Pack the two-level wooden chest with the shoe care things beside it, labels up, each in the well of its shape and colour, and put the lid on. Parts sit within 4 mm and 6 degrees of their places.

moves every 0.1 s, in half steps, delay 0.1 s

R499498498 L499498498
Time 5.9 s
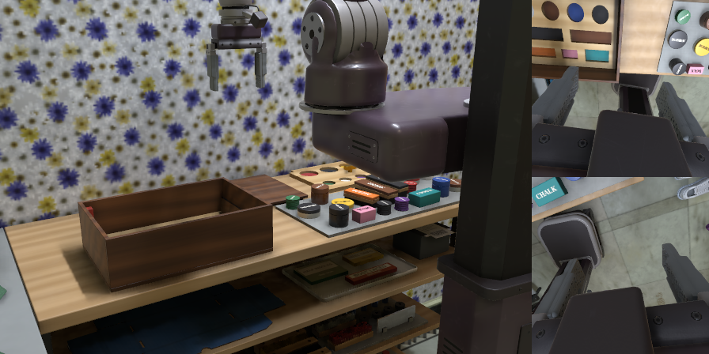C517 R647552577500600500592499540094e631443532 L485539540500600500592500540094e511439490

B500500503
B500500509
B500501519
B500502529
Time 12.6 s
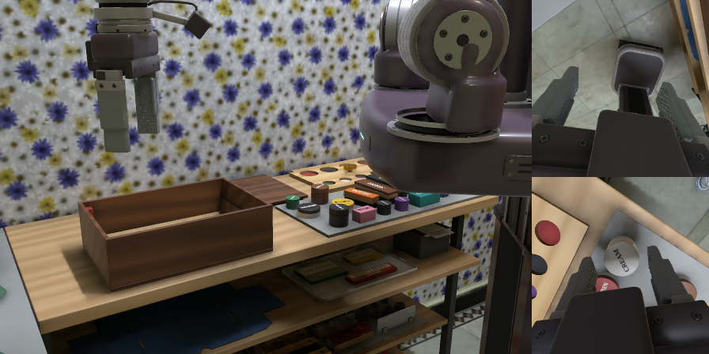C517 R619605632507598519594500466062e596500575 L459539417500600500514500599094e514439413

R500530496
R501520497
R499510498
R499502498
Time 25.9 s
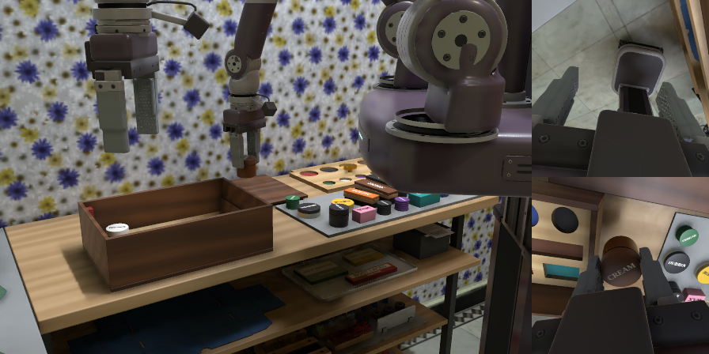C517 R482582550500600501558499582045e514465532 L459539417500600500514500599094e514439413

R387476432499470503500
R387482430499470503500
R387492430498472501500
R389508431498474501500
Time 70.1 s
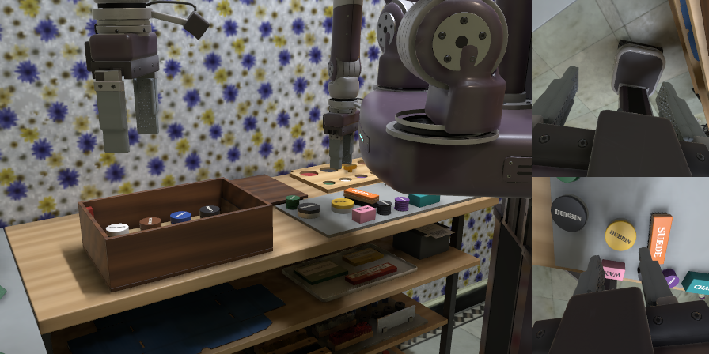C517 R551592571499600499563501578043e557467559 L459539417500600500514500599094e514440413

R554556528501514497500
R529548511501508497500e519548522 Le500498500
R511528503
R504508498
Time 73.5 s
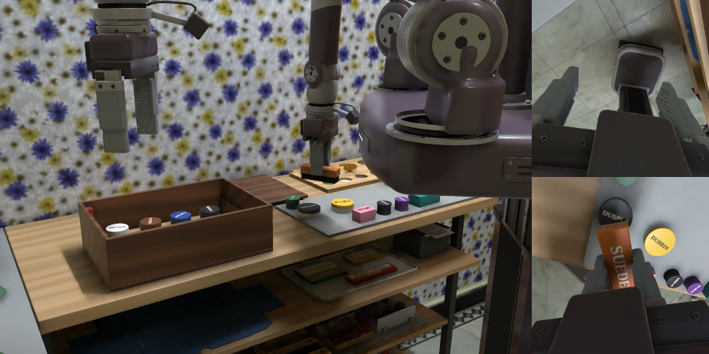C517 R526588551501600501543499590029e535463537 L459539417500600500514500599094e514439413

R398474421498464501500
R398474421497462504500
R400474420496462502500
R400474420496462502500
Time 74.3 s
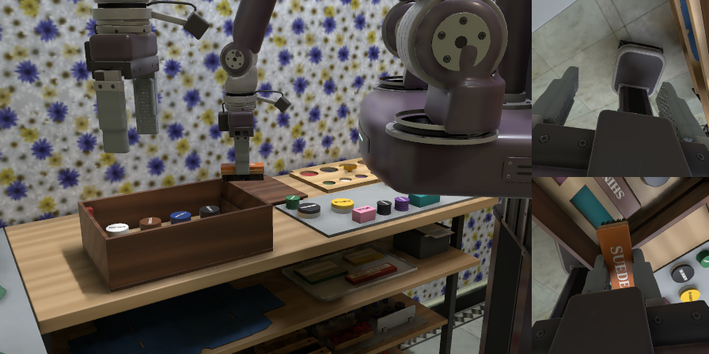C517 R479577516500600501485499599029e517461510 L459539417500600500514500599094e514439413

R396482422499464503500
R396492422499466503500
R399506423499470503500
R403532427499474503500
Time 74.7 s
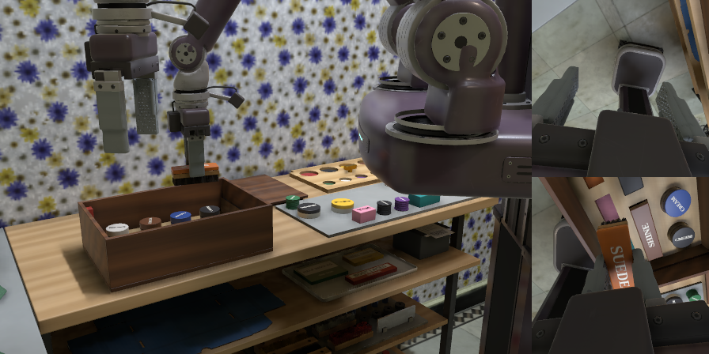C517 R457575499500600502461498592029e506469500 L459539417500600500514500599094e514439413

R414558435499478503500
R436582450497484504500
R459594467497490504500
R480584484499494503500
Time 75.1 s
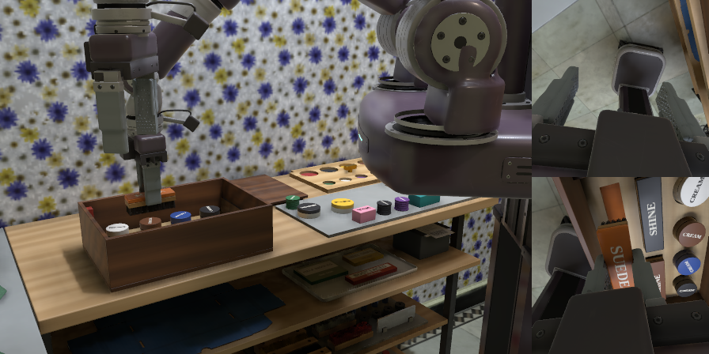C517 R443589489500600501451499587029e495490494 L458539417500600500514500599094e514439413

R493562495
R499532498
hold
hold
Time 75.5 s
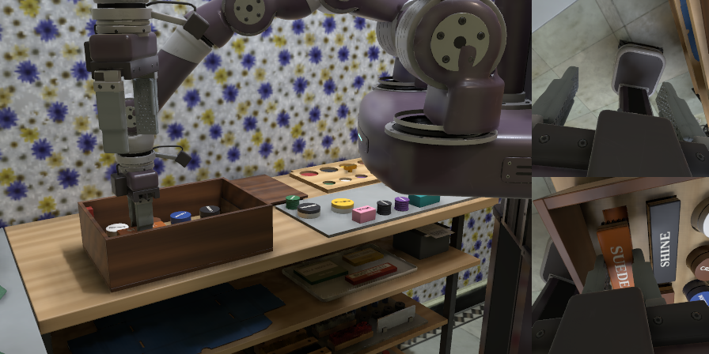C517 R441600487499600501449499586029e494497493 L459539417500600500514500599094e514439413

R503500501
hold
hold
hold
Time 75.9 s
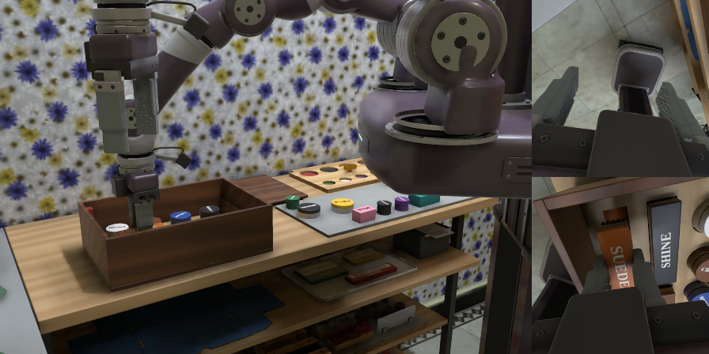C517 R441600487499600501449499586029e494497493 L458539417500600500514500599094e514439413

R504498503
hold
hold
hold
R500512500
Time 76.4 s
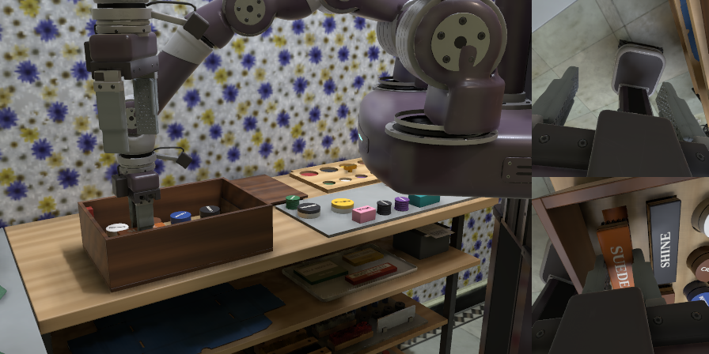C517 R441601488499600501449499586029e494497494 L459539417500600500514500599094e514439413

R496528502498498501500
R496536502
R500538500
R502534499
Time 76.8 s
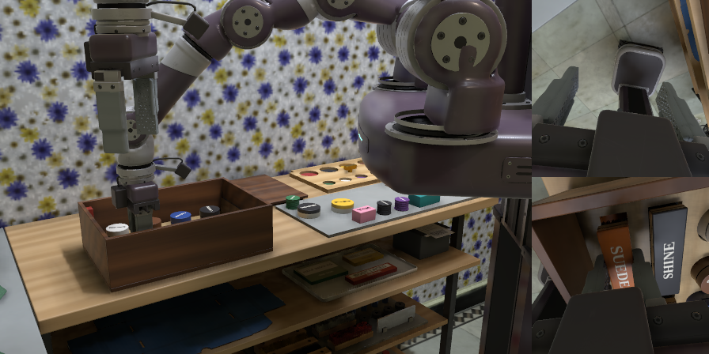C517 R440609488499600500448499586029e493505494 L458539417500600500514500599094e514439413

R503528501
R503520501
R503512501
hold
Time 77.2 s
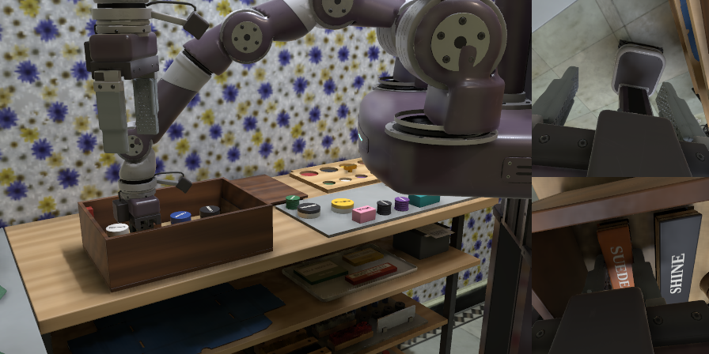C517 R440613488499600500448499586029e492509494 L459539417500600500514500599094e514439413

hold
R503504501498500501510
R503504501498500501508
hold
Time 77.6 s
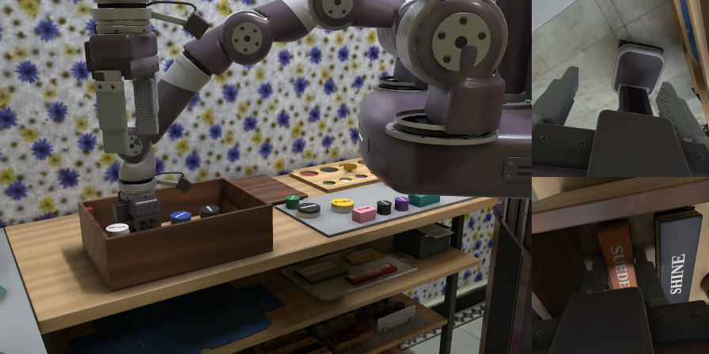C517 R440613488499600500448500586037e492510494 L458539417500600500514500599094e514439413

R501498502501500502500
R503484501
R503460501
R507430505
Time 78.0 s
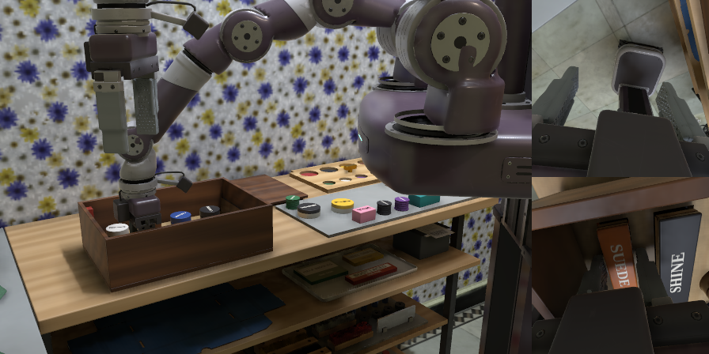C517 R440608488498600500448499586037e493506494 L458539417500600500514500599094e514439413

R516404512
R531390524
R548390538
R567406552
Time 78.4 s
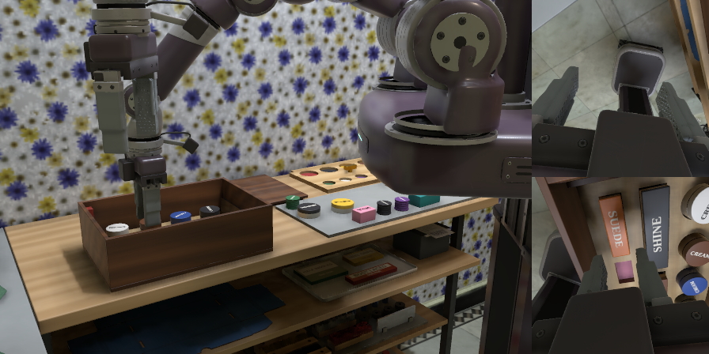C517 R448585494497600500448498586037e498483497 L459539417500600500514500599094e514439413

R585428563
R597454570500500496509
R604476573500498496500
R608492573
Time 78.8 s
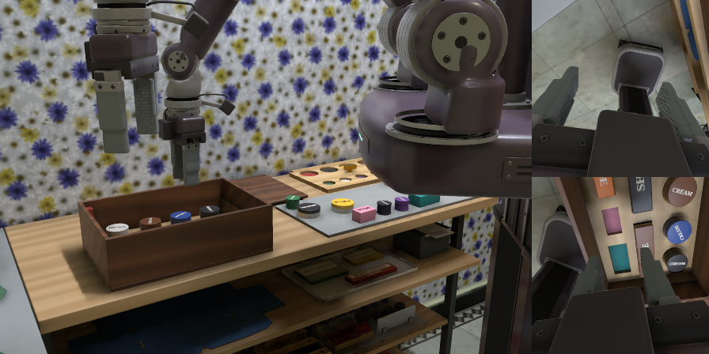C517 R466577507498600500448499585046e510465506 L459539417500600500514500599094e514439413

R612504571
R614512568
R617514564503498496500
R618514561
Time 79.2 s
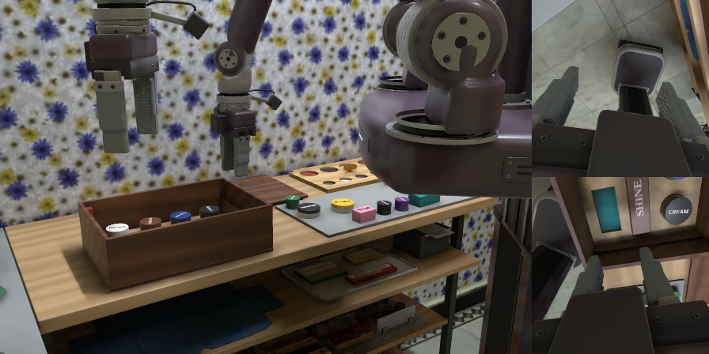C517 R490579522498600500447499585046e521460515 L459539417500600500514500599094e514439413

R617514559
R619514556501498497500
R620516553e553500546 Le500498500
R620516549
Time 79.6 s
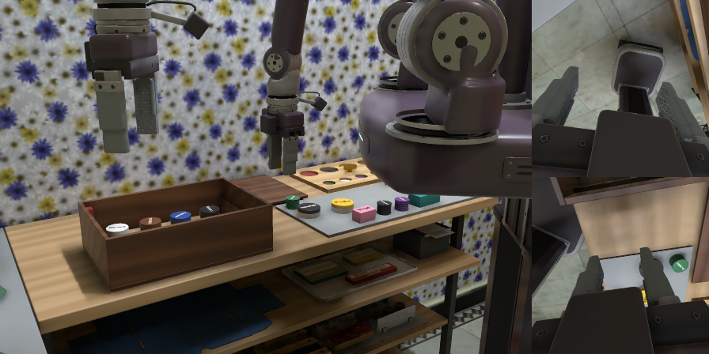C517 R515583535499600500446500584046e531458525 L459539417500600500514500599094e514439413

R622518545e566510546 Le498498501
R621524543e570518549
R620532540500498500500e568526563
R611540533e571538571
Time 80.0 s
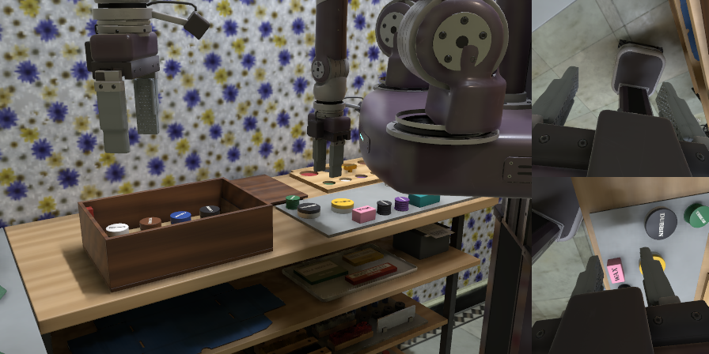C517 R541589544499600500446500584046e543462541 L459539417500600500514500599094e514439413

R599550535
R577554529e562556534
R544552510e528556530 Le503500501
R520538503503500496500
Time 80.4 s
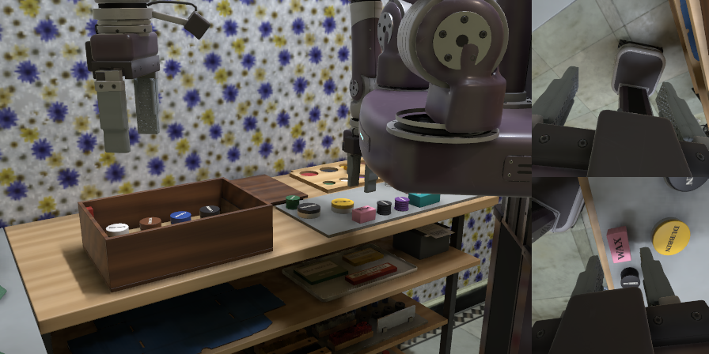C517 R558602549499600499445500584046e558474552 L459539417500600500514500599094e514439413

R505518502
hold
hold
hold
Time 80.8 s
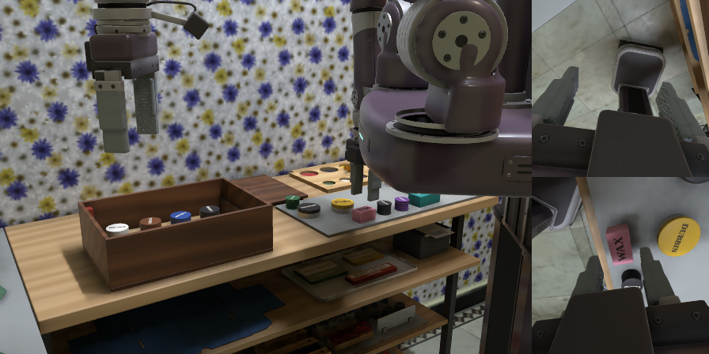C517 R558603549500600500445500584046e557476552 L459539417500600500514500599094e514439413

hold
R502518499
R502538499
R503542501
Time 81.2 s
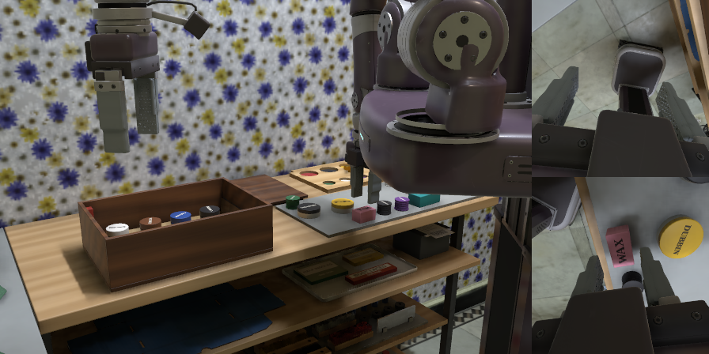C517 R558608549500600500445500584046e557481554 L459539417500600500514500599094e514439413

R503536501
R502524499
R501512497
hold
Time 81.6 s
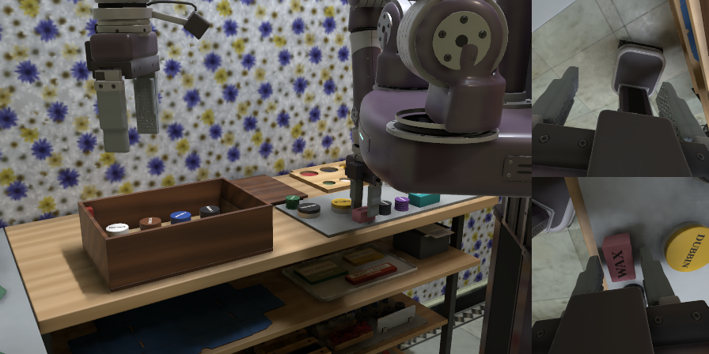C517 R558614550500600500445500584046e557487556 L459539417500600500514500599094e514439413

hold
R502498499500498500469
hold
hold
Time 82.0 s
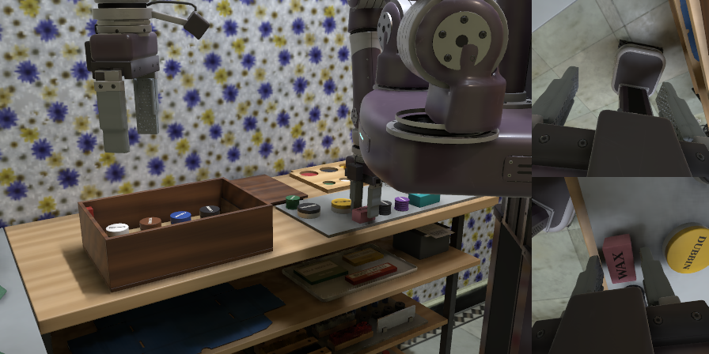C517 R558614550500600500444500583029e557487556 L459539417500600500514500599094e514439413

hold
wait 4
R500498496
hold
hold
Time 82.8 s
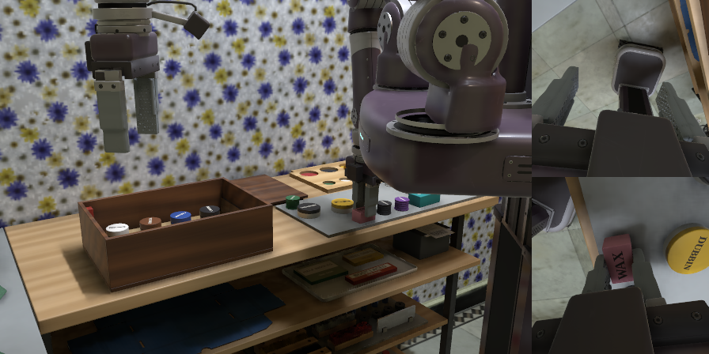C517 R558614549500600500444500583029e557487556 L459539417500600500514500599094e514439413

hold
R500478500
R495454498
R470438491
R441430484500502500500
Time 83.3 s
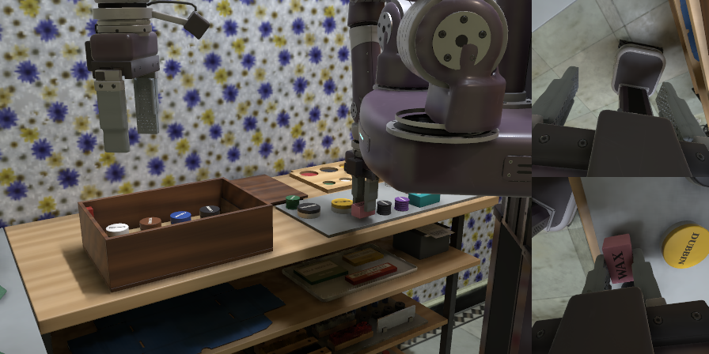C517 R557607549500600500445500583029e554478552 L459539417500600500514500599094e514439413

R414434476
R395446471
R388456466499500503500e408458448 Le502500499
R389462463499502503500e409466454 Le500502500
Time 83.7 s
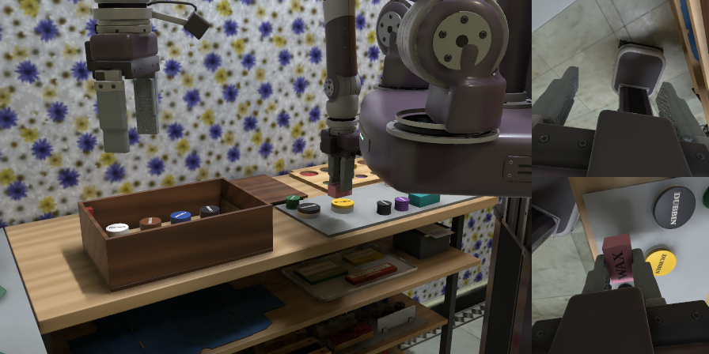C517 R536594543501600501445500584029e535466539 L459539417500600500514500599094e514439413

R388470458e431476440
R387474455499502503500e458484427 Le502500499
R388472449e469488426
R385470444501502502500
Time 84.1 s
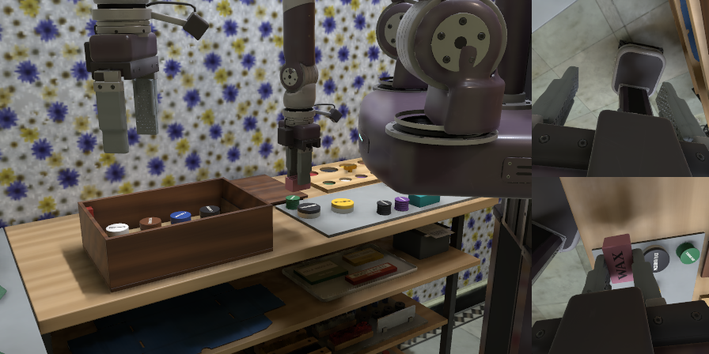C517 R512588534500600501447499585029e523462525 L458539417500600500514500599094e514439413

R388474436
R388476433496502502500
R391484430496502502500
R394492428
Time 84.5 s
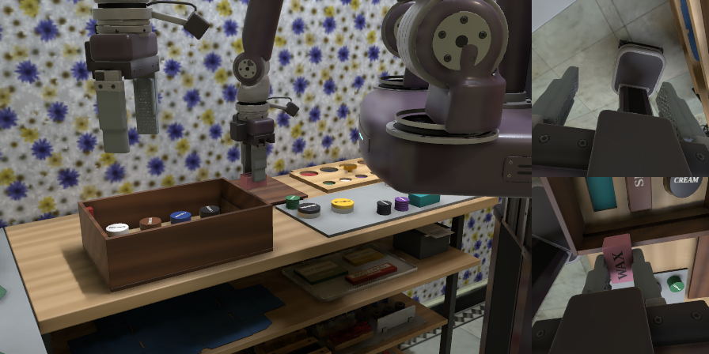C517 R487583521500600501448499585029e515462513 L458539417500600500514500599094e514439413

R400508425499502503500
R406528424
R424554436
R445570453
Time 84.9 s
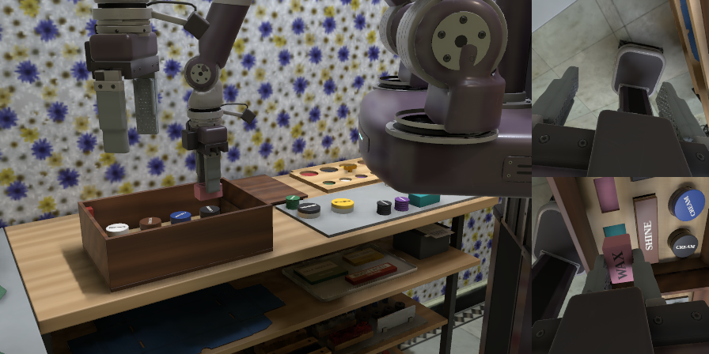C517 R465589503500600501449499586029e504474503 L459539417500600500514500599094e514439413

R470568473
R489554488
R498530496
hold
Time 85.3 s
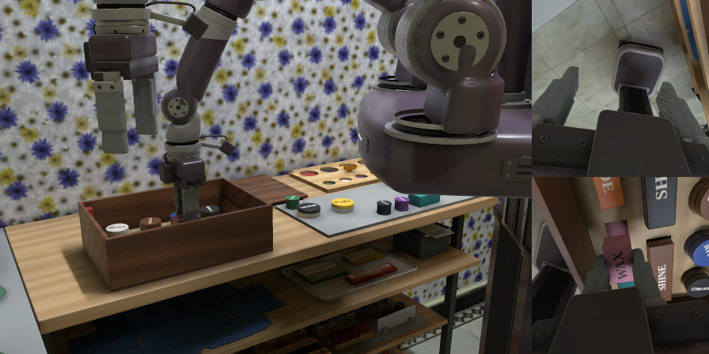C517 R460600500500600501449499586029e499484500 L458539417500600500514500599094e514439413

hold
hold
R502512499502502499500
R502528499
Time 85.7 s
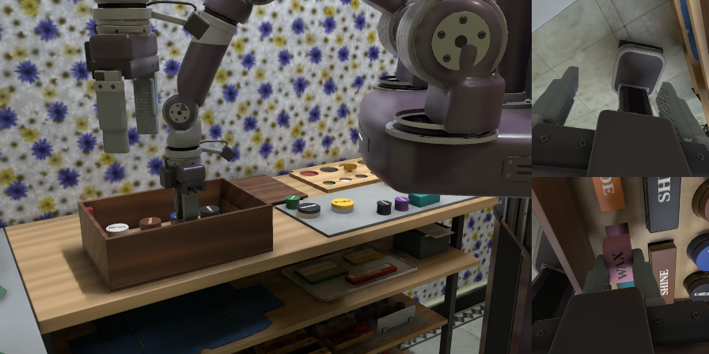C517 R460601500499600501449499586029e498486500 L459539417500600500514500599094e514439413

R502536499
R502538499
R504534500
R503528501
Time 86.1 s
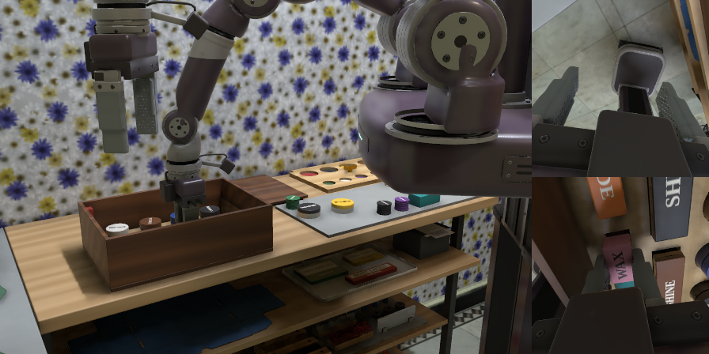C517 R460610499500600501450499586029e497493500 L458539417500600500514500599094e514439413

R503520501
R502512499
hold
R503502501
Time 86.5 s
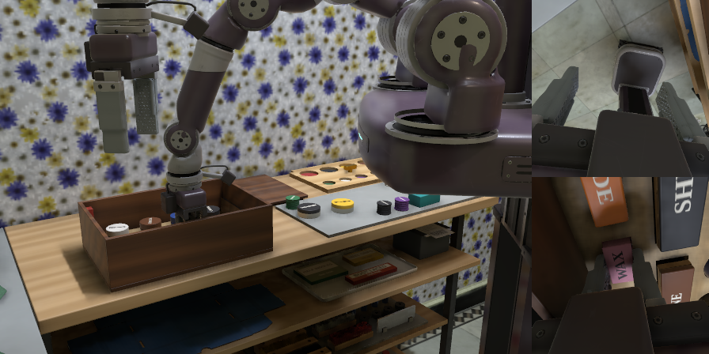C517 R460613499499600501450498586029e496495500 L459539417500600500514500599094e514439413

hold
hold
R503502501502500499510
R503502501502500499508
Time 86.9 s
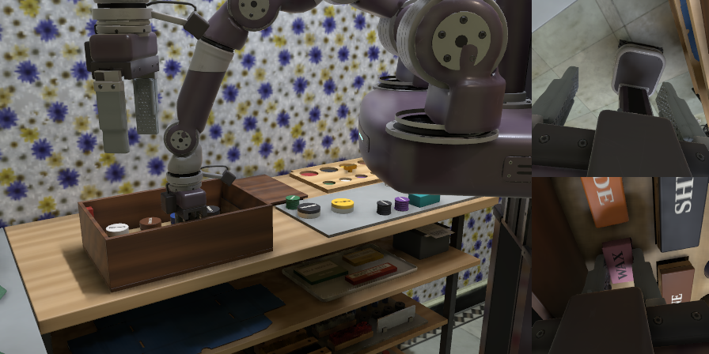C517 R460613499499600501450499586029e496495500 L459539417500600500514500599094e514439413

hold
hold
R504486503
R505462504
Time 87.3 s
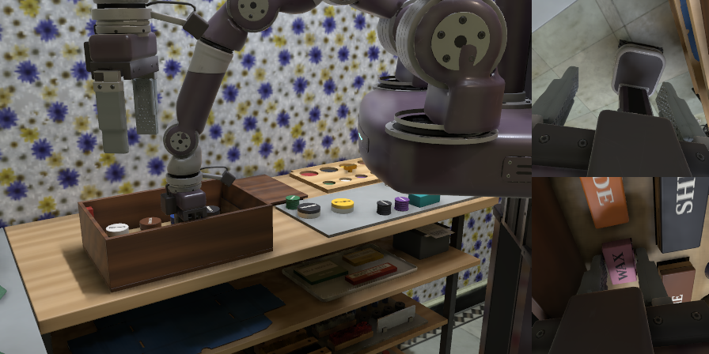C517 R460612499500600502450498586037e496495500 L458539417500600500514500599094e514439413

R513436511
R524414523
R541410542497500499500
R560420563
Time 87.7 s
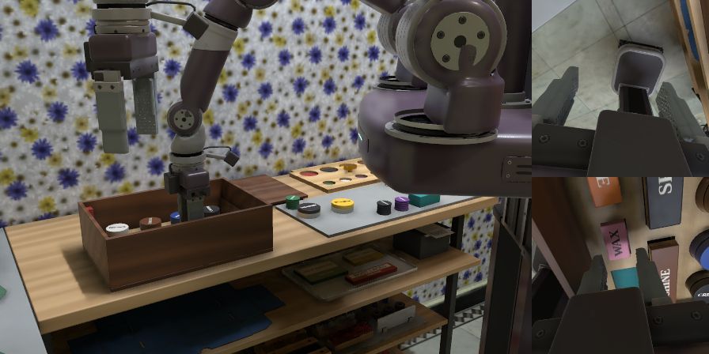C517 R464598503499600501450498586037e502479504 L458539417500600500514500599094e514439413

R573438576
R583458582499498498500
R591474583499498498519
R595486583
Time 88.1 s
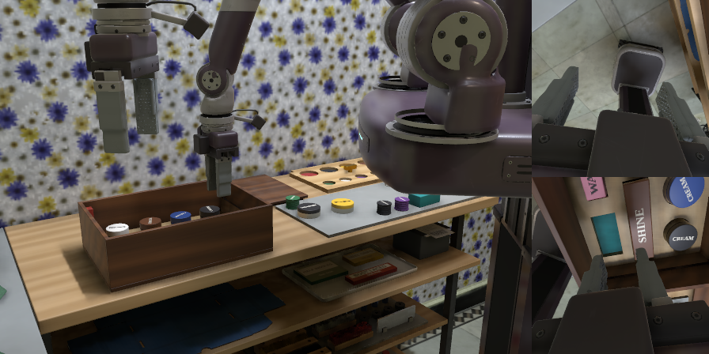C517 R480587520499600500449500586037e512466515 L459539417500600500514500599094e514439413

R599494581
R602498579504498498500
R606500574
R606502570501498497500
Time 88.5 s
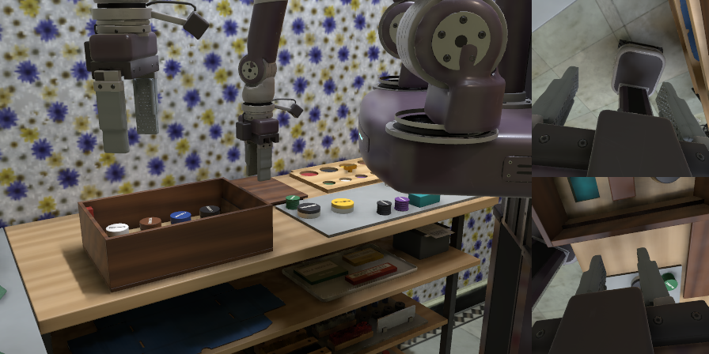C517 R501586537499600500448499585056e523462528 L459539417500600500514500599094e514439413

R607502567501498497500
R611502565
R613502561502498499500
R613502557
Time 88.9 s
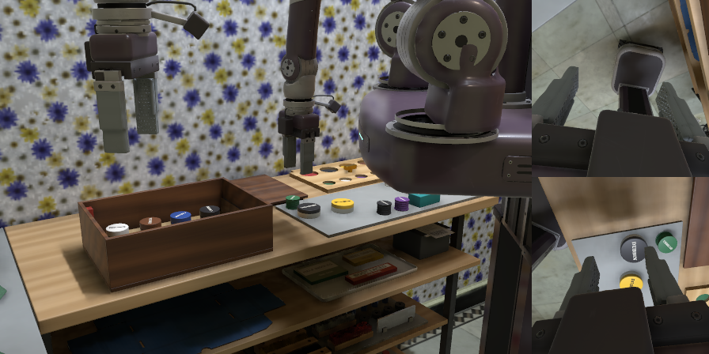C517 R527586553499600500447500585056e537461542 L459539417500600500514500599094e514439413

R616502553502498499500e586502540 Le498500501
R618502549e591506533
R619500547501498497500e590504531
R621502543501498497500e589506529
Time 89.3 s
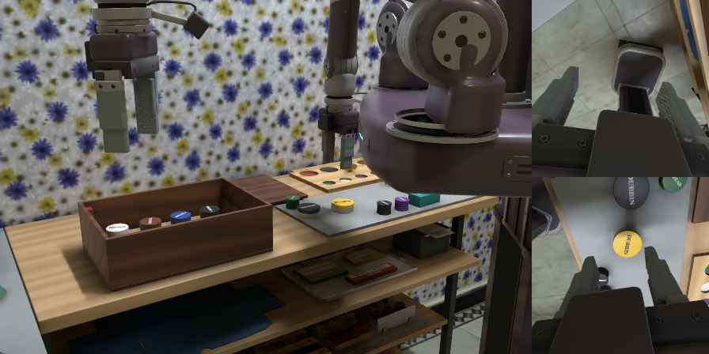C517 R552587565499600500446499584056e556462550 L459539417500600500514500599094e514439413

R622504540e589510522
R623506538502498499500e589514513 Le502500499
R623512533
R623518529501498497500
